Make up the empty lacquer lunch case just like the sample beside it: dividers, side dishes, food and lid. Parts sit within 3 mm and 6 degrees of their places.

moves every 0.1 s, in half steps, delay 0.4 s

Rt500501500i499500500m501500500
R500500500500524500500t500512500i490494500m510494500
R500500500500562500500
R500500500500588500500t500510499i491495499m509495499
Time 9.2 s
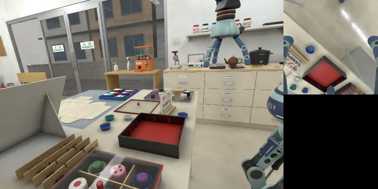C516 R577515396499600500488500401142t500418647i571541647m429541647e654412410

R500500500500592500500t500507499i491495499m509495499
R500500500500568500500t500506500i490495500m510495500
R500500500500530500500t500505500i490494500m510494500
R500500500500506500500t500506500i489494500m511494500
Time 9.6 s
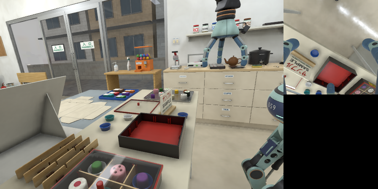C516 R577515396499600500458500409125t500429647i561535647m439535647e654412410

Rt500507500i490494500m510494500
Rt500508500i490494500m510494500
Rt500509500i490494500m510494500
Rt500509500i490494500m510494500 B501502499
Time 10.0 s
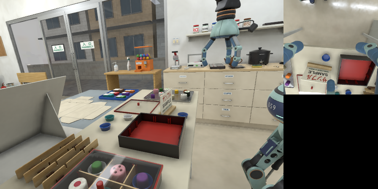C516 R577515396499600500426499433103t500437647i550529647m450529647e654412410

Rt500509500i490494500m510494500 B503506498
Rt500511500i490494500m510494500 B505509497
Rt500512500i489494500m511494500 B507512496
Rt500512500i489494500m511494500 B509514495
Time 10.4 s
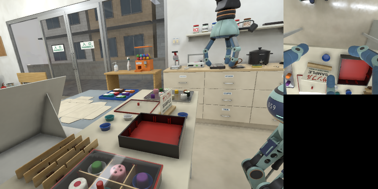C516 R577515396499600500426499433077t500447646i537522647m463522647e654412410

Rt500512500i489494500m511494500 B511517494
Rt500512500i495497500m505497500 B512520493
Rt500512500i496497500m504497500 B513523492
Rt500506500i498499499m502499499 B515525491
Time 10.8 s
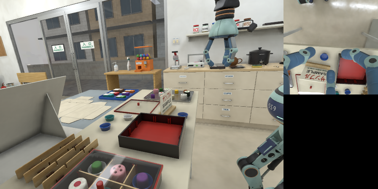C516 R574515393499600500425499433049t500461647i525515647m475515647e651412407

Rt500505498i490494496m510494496 B517526491
Rt500503500i499499500m501499500 B518529490
Rt500506498i494496497m506496497 B518531489
Rt500513495i487492492m513492492 B520533488
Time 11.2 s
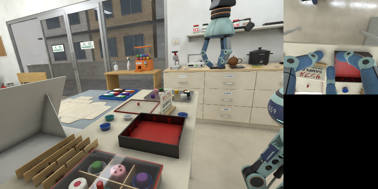C516 R567515387499600500424499435027t500476647i517510647m483510647e645412400

Rt500500501i501501500m499501500 B521534488
Rt500502500i498499500m502499500 B521535488
Rt500495503i509506505m491506505 B522536488
B523537487
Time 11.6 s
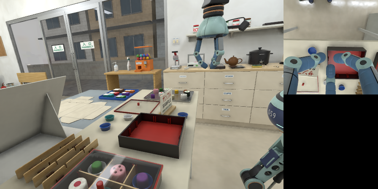C516 R557515378499600500422499437013t500482645i511506644m489506644e635412389

B523538486
B524539486
B524540486
B524539487
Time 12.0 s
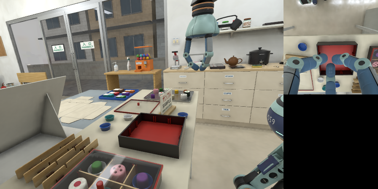C516 R544515369499600500420499440013t500484645i512506645m488506645e623412377

B524539487
B523538487
B523538486
B522536487
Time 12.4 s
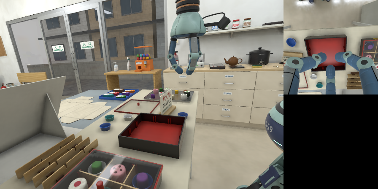C516 R530515359499600500417499444020t500482646i516509646m484509646e609412363

B522536487
B521534488
B520533489
B519531489
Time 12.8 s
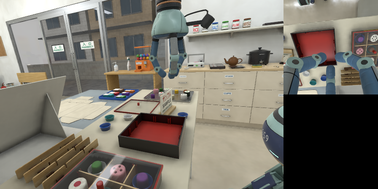C516 R516515349499600500415499447020t500482646i516509646m484509646e595412351

B517529490
B516526491
B515525491
B513522492
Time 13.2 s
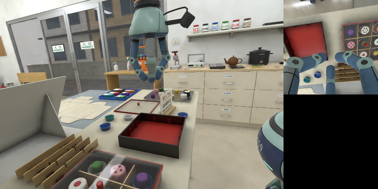C516 R502515341499600500413499450020t500482646i516509646m484509646e582412340

B512520493
B511517494
B509515495
B507512496
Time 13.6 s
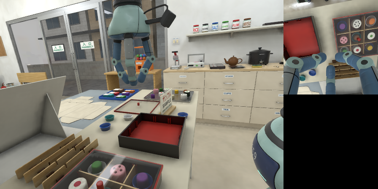C516 R492515336499600500412499453020t500482646i516509646m484509646e571412332

B505509497
B503506498
hold
hold
